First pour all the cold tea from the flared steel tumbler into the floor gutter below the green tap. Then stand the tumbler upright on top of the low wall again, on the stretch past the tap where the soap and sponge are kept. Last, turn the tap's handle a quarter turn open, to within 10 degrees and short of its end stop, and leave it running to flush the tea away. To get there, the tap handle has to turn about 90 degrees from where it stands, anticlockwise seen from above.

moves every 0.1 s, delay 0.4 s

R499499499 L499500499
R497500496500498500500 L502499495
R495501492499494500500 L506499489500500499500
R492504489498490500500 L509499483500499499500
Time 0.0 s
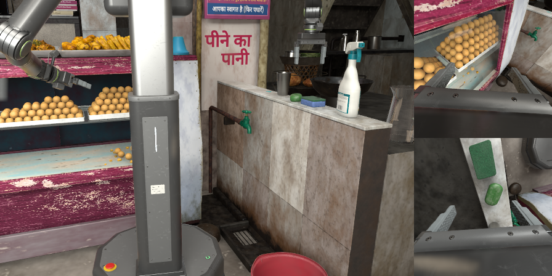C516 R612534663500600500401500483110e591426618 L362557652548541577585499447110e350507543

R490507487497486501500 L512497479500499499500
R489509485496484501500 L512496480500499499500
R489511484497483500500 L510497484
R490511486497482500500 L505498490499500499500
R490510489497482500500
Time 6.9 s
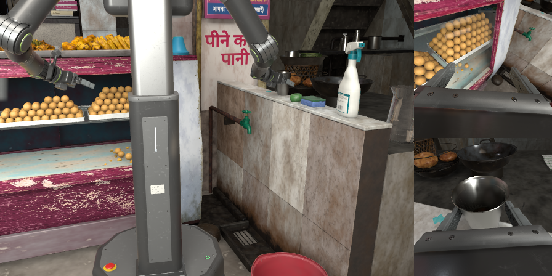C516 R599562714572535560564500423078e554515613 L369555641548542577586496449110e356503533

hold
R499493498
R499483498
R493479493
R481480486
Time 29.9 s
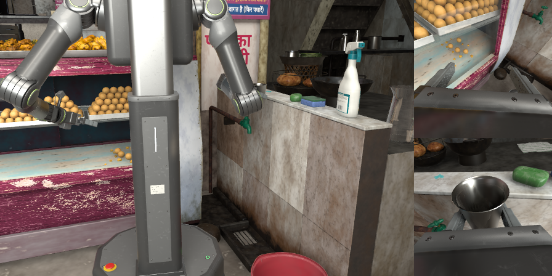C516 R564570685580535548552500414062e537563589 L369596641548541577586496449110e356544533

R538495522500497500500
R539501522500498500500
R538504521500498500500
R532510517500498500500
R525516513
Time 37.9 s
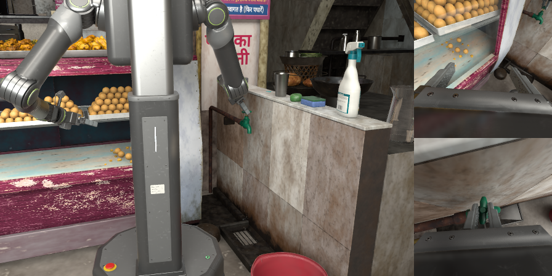C516 R554603727556582513523499403017e531557648 L369596641548542577586496449110e356544533

R499499500501480501500
R499499499501480501500
R499499499501481501500
R499499499501481501500
R499499499501480501500
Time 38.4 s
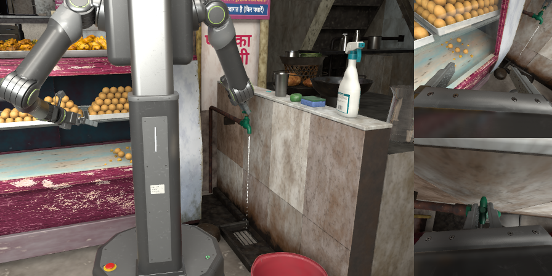C516 R554603728549582531554499416017e536559639 L369596641548542577586496449110e356544533

R499499499501480501500
R499499499501482501500
R499499499501483501500
R499499499500486501500
R500499499500490501500
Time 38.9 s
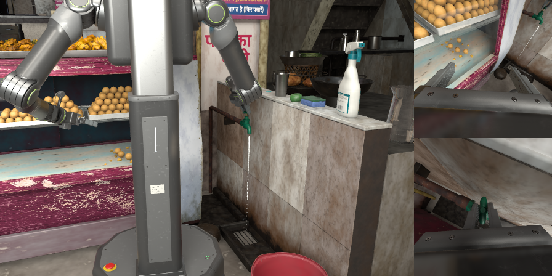C516 R553603728535582545580499440017e543559631 L369596641548542577586496449110e356544533

hold
hold
R500499499500498501533
hold
hold
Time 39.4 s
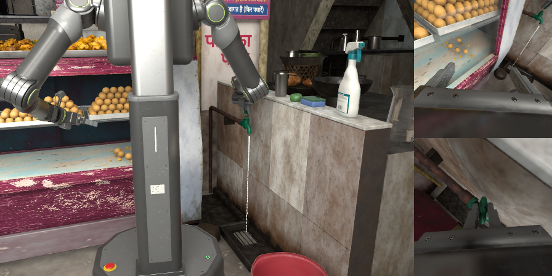C516 R553603728524582552591499459017e549557627 L369596641548542577586496449110e356544533

hold
hold
hold
R499498498
R497490493
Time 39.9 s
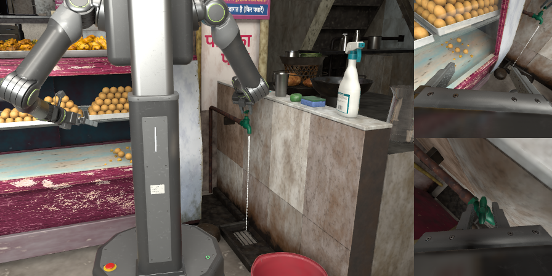C516 R553603728523582552592499460036e550557627 L369596641548542577586496449110e356544533

R494481487
R487473480
R479468475
R473468472
R472471473
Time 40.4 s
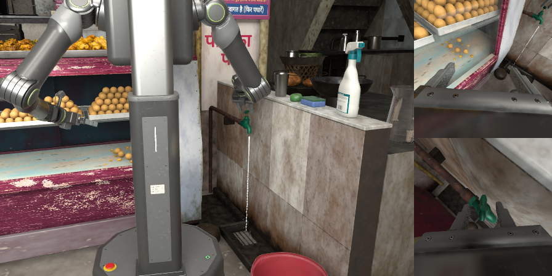C516 R552600726523582553592500461050e551556626 L369596641548542577586496449110e356544533

R477478480
R485486486
R492493493
hold
hold
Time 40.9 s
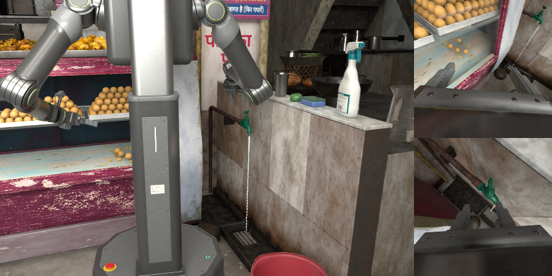C516 R539584713523582553592500461050e551557618 L369596641548542577586496449110e356544533

hold
R500499499
hold
hold
hold
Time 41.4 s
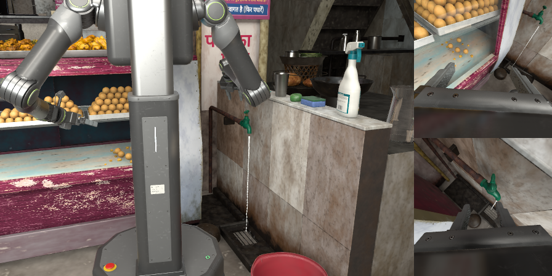C516 R536581710523582552592500461050e549559617 L369596641548542577586496449110e356544533

hold
hold
hold
hold
hold
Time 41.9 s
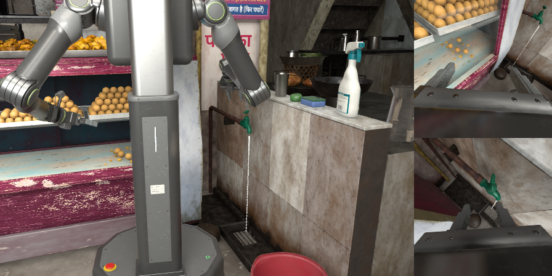C516 R536581710523582552592500461050e549559617 L369596641548542577586496449110e356544533

hold
hold
hold
hold
hold
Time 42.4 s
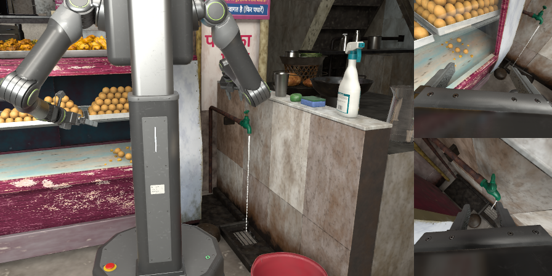C516 R536581710523582552592500461050e549559617 L369596641548542577586496449110e356544533

hold
hold
hold
hold
hold
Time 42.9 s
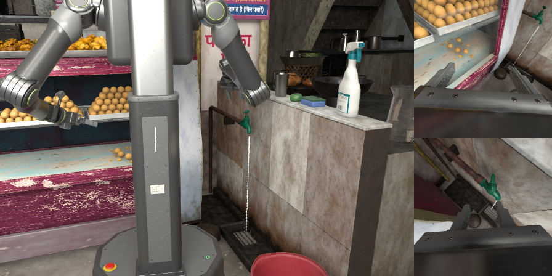C516 R536581710523582552592500461050e549559617 L369596641548542577586496449110e356544533

done
